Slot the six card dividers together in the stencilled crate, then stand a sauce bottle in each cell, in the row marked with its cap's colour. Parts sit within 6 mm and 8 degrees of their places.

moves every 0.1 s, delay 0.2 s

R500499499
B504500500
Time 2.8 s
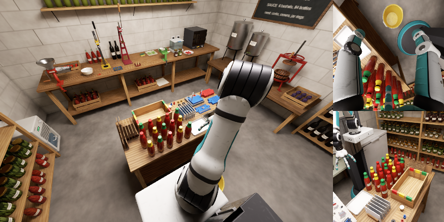C544 R578674383500600500412500453158t500410647i585472647m553573647r447573647l415472647e543538322

B514500500
B526500500
B537500500
B542500500
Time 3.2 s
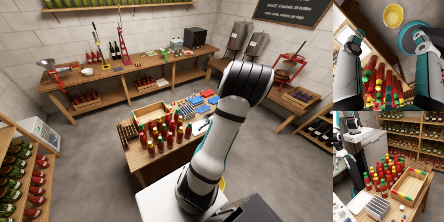C544 R577674384500600500412500453158t500410647i585472647m553573647r447573647l415472647e542538324

B541500500
B534499500
B523499500
hold
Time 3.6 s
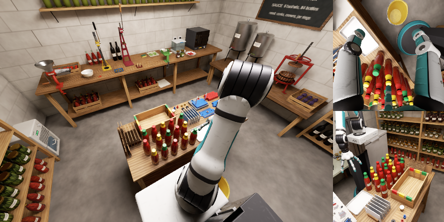C544 R578675383500600500412500453158t500410647i585472647m553573647r447573647l415472647e544538321

hold
hold
hold
hold
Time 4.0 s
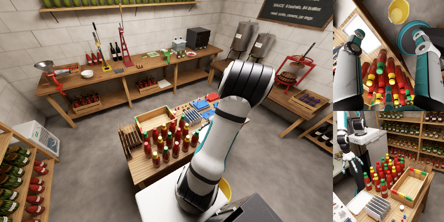C544 R578674383500600500412500453158t500410647i585472647m553573647r447573647l415472647e543538322

hold
hold
hold
hold
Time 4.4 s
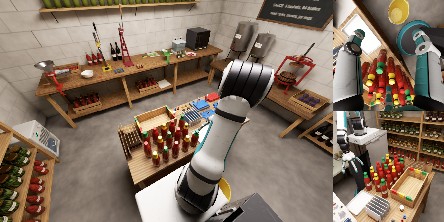C544 R578674383500600500412500453158t500410647i585472647m553573647r447573647l415472647e543538322

R493500499500503500500t500503500i497501500m498497500r502497500l503501500
R485500500500508500500t500507500i493502500m496494500r504494500l507502500
R475501501500512500500t500510500i491503500m494492500r506492500l509503500
R469502502500515500500t500511500i490503500m494492500r506492500l510503500
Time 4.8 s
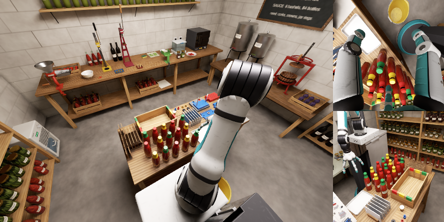C544 R576675383500600500410500456158t500412647i584473647m552571647r448571647l416473647e542538322

R465502502500518500500t500509500i490503500m494492500r506492500l510503500
R463502502500519500500t500506500i490503500m494491500r506492500l510503500
R463502502500519500500t500505500i490504500m494491500r506491500l510504500
R463502502500518500500t500505500i490504500m494491500r506491500l510504500
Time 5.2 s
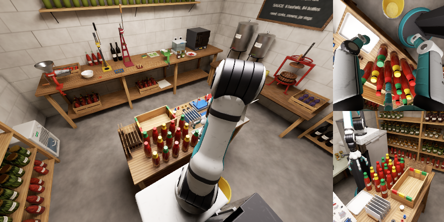C544 R563676384500600500402500478134t500425647i571477647m544561647r456561647l429477647e538536322

R464502502501518501500t500506500i490504500m493491500r506491500l510504500
R464502502501519501500t500507500i489503500m493491500r507491500l510503500
R464502502500519501500t500508500i489503500m493491500r507491500l511503500
R463502502500519500500t500509500i489503500m493491500r507491500l511503500
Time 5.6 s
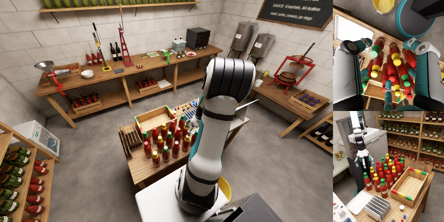C544 R545677386500600500400500509110t500432647i558481647m536549647r464549647l442481647e531536323

R463503502500519500500t500509500i489504500m493491500r507491500l511504500
R464502502500519501500t500509500i489504500m493490500r507491500l511504500
R464502502500519501500t500509500i489504500m493490500r507490500l511504500
R464502502500519501500t500509500i488504500m493490500r507490500l512504500
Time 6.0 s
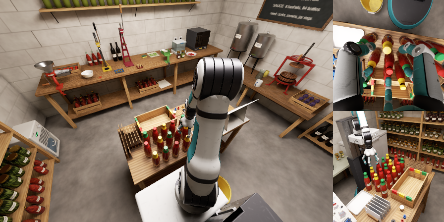C544 R529678387501600500407501536085t500443647i545485647m528538647r472539647l454485647e525536324

R464502502500518501500t500510500i488504500m493490500r507490500l512504500
R464502503500518500500t500511500i488504500m493490500r507490500l512504500
R464502503500519500500t500512499i488504499m493490499r507490499l512504499
R464502502500519501500t500512499i488504499m493490499r507490499l512504499
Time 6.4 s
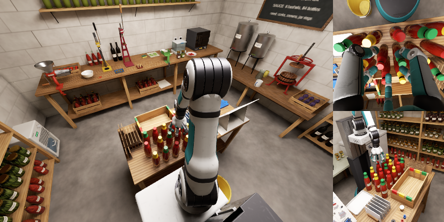C544 R516679388500600500418501557062t500453647i534489647m521528647r479529647l466489647e521536325

R464502502501519501500t500511500i489503500m493491500r507490500l511503500
R464502502501519501500t500511500i495501500m497496500r503496500l505501500
R464502501500519501500t500511500i496501500m497496500r503496500l505501500
R465502502500519500500t500511500
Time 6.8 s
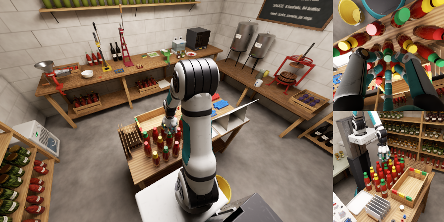C544 R500680390500600500437500578035t500468647i521493647m513518647r487518647l479493647e514538327

R465502502500519500500t500502499i494502498m496495498r504495498l506502498
R465502502500518501500t500509495i483506491m490486491r511486491l516506491
R464502502500518501500t500502500i500501500m501500500r501500500l500501500
R464502502500519501500t500502500i498501499m499499499r501498499l502501499
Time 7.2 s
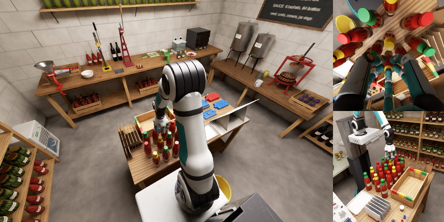C544 R484682391501600500461501592022t500477646i516494646m510514646r490514646l484494646e507540329

R464502502500519501500t500507497i492503495m494492495r505492495l508503495
R465502502500519500500t500499501i505498502m502504502r497504502l495498502
R465502503500519500500t500498501i503499502m502503502r498503502l496499502
R465502503500519501500t500502499i497502498m497497497r503497497l503502498
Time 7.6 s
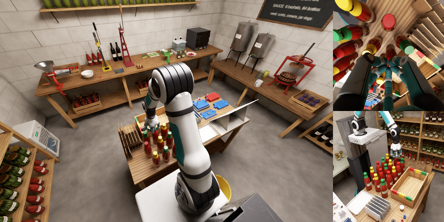C544 R469683392500600500488500599009t500484644i509496643m506509643r494509643l491496643e500543332

R465502502500519501500t500510495i486505491m491488491r509488491l514505491
R465502502500518501500t500509495i488504492m492489492r508489492l513504492
R465502502501518500500t500504498i494503496m496494496r505494496l507503496
R465502502501519500500t500495504i510498505m505507505r495507505l490498505
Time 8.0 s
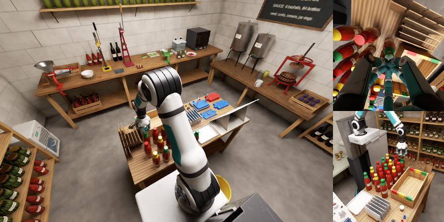C544 R451684393500600499519501598006t500486643i508496642m506508642r494508642l492496642e491549334

R465505502500519501500m506507504r494507504
R465510503500519501500
R465516503500519501500
R465520503500518501500
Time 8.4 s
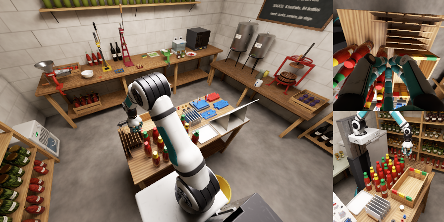C544 R436687395500600500545500589019t500482646i516495646m510514646r490513646l484495646e483555336

R465523502500518500500m500501500r500501500
R465524502500519500500
R465525502501519501500
R465525503501518501500
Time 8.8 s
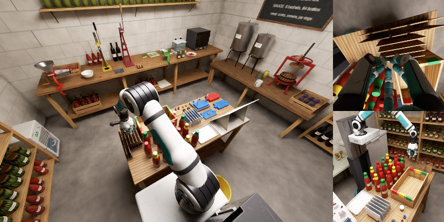C544 R422695396501600499565500576021t500481647i517494646m511515646r489515646l483494646e475564339

R466524502500518501500
R469522502500517501500
R476517502501513501500
R484511501501509500500
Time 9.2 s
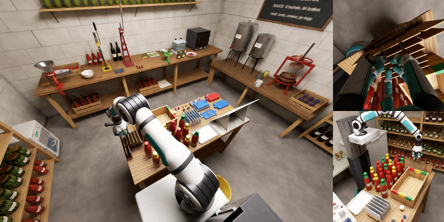C544 R405708397500600499585500553021t500481647i517494646m511515646r489515646l483494646e464582342

R493504500
R499501499500501501500
R501499500500500501500
hold
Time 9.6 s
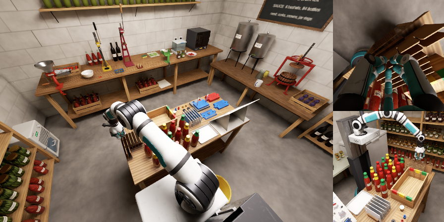C544 R401711398500600500589500546021t500481647i517494646m511515646r489515646l483494646e461587342

hold
R502498499
hold
R502504500
R502513500
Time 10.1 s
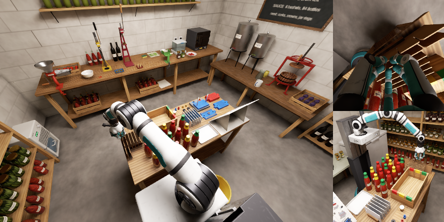C544 R401711398500600500589500546021t500481647i517494646m511515646r489515646l483494646e461587342

R503519500
R502518500
R501514500
R502509499
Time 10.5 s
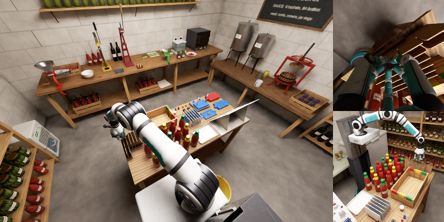C544 R401716398500600500589500546021t500481647i517494646m511515646r489515646l483494646e461591343

R502505499
hold
hold
Rt500502499i499501500l501501500
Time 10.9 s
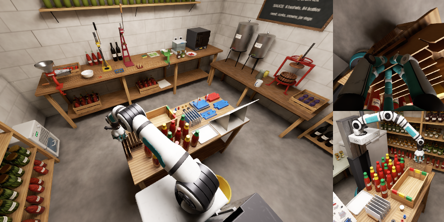C544 R401721398500600500589500546021t500481647i517494646m511515646r489515646l483494646e460594344

Rt500505500i496502500m498497501r502497501l504502500
Rt500505500
Rt500504500i495501500m497496500r503497500l505501500
Rt500505500i495501500m496495500r504495500l505501500
Rt500505500i495502500m499499499r504495499l505502500
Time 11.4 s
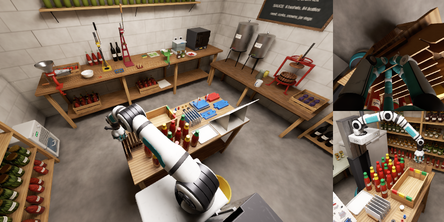C544 R401721398500600500589500546016t500486647i515496647m510513647r490513647l485495647e460594344

Rt500505500i494502499r501499499l506502499
Rt500506500i493503499r500500499l507503499
Rt500506499i492503501l508503501
Ri491503501r501497499l509503501
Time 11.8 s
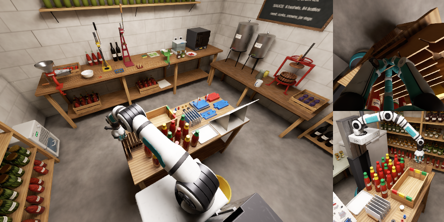C544 R401721398500600500589500546011t500490648i512496648m509513647r492512648l488496648e460594344

Rt500505496i492502494m497494497r504493496l508502494
hold
hold
Rr503494497
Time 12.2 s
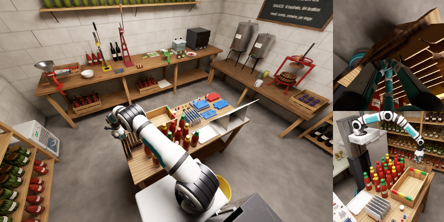C544 R401721398500600500589500546011t500491648i510498650m509513647r492513647l490498650e460594344

Ri494502496l506502496
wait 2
R502498499
R502497499l506503496
Rt500504497i494503496l505503496
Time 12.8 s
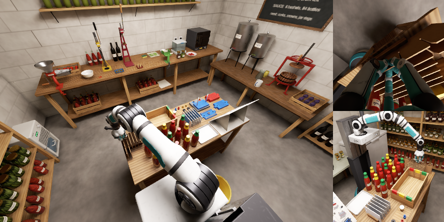C544 R401721398500600500589500546009t500491647i510497648m508512646r493512647l490497648e460594344

Rt500504498
hold
Ri495503497l505503497
R502493500t500503498
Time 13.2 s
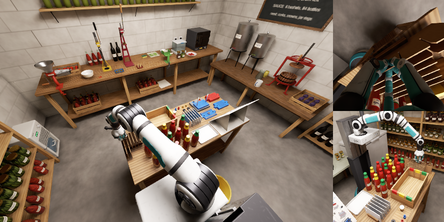C544 R401720398500600500589500546009t500491647i510497648m508512646r493512647l489497647e460594344

R502483500
R501469500l505503497
R501455500
R503446501500499500500
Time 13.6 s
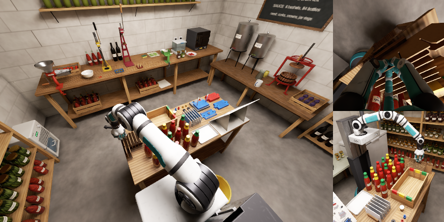C544 R401716398500600500589500546009t500491646i510497648m508512646r493512647l489497647e461591343

R506444503500498500500i496503497l504503497
R511447508500494500500
R518450515500488500500t500503498
R523452521500485500500
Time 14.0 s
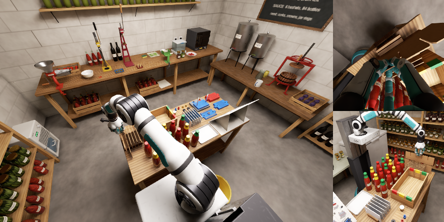C544 R403694399500600500588500548009t500491646i511497648m508512646r493512647l489497647e465578340

R525453522499483499500l504504497
R526456522499483499500
R525460521500484500500i496504497
R525470522500484500500
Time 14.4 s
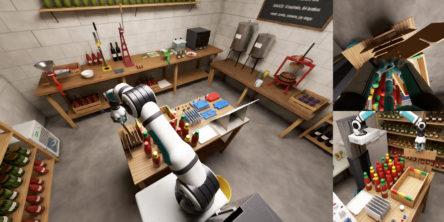C544 R411674407500600500575500566009t500491646i511497647m508512646r493512647l489497647e473567340

R526482523500482500500
R527494524500481500500
R528501525500481500500
R529506525500481500500l503504497
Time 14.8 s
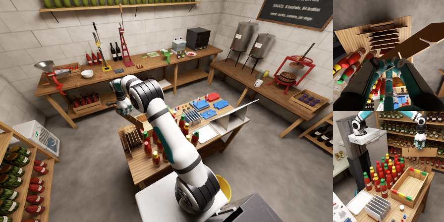C544 R423664419499600500553501585009t500491646i511497647m508512646r493512647l489497647e481563343

R529509525500481500500i497504497
R529512525501481500500
R529514525501481500500
R529514525500480500500l503504498
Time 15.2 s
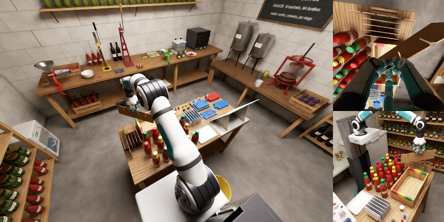C544 R433667428500600499530501595009t500491646i511497647m508512646r493512647l489497647e484566347

R529514525500480500500
R529515525501481500500t500502498
R529515525501481500500
R529514525500481500500
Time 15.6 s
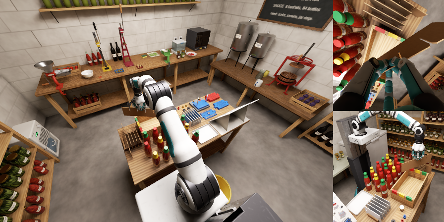C544 R447674440500600500498500600009t500491646i511497647m508512646r493512647l489497647e489573355

R529514525500481500500
R528515524501481500500
R527514523501481500500
R523511520501484500500
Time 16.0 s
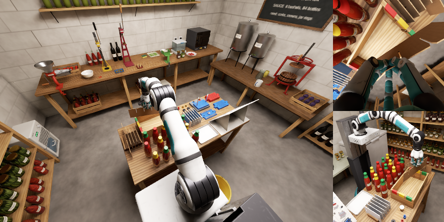C544 R457680450500600499474501596010t500491645i511497647m508512646r493512647l489497647e492580360

R517508515500488500500
R511504509500493500500
hold
hold
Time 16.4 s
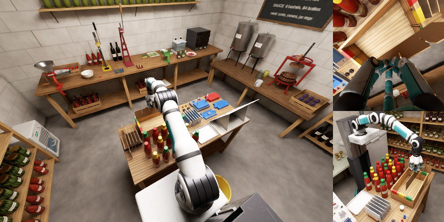C544 R466685458500600499453501588010t500491645i511497647m508512646r493512647l489497647e496591366

hold
Ri497504498
R501500499
R500500499
hold
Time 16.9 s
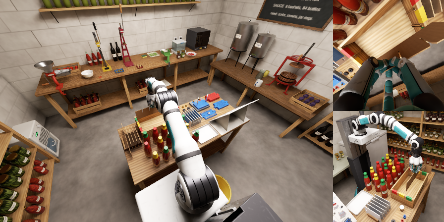C544 R466685458500600500453500588010t500491645i511497647m508512646r493512647l489497647e497591366

hold
hold
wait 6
R504504498501500502500
R506508499502500504500
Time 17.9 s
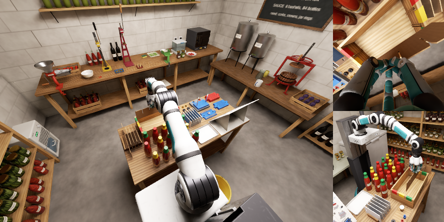C544 R466685458500600500453500588010t500491645i511497647m508512646r493512647l489497647e496591366

R507510499502500504500
R505509500500500503500
R502511500
R501512500
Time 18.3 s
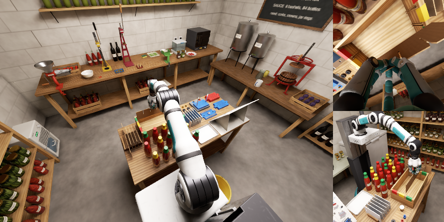C544 R467689458495600501453497588010t500491645i511497647m508512646r493512647l489497647e498589366

R503508500
R505503501
R504501501
R502503499
